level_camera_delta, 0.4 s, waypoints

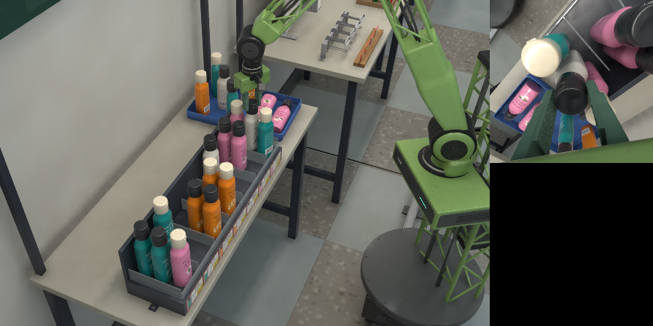R 24 1129 1537, 0 100 0, -81 0 -59, 39. Base. Camera 1374, 0 67 74, 100 0 0

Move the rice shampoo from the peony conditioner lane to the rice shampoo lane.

R499335495500500501491 B500500500
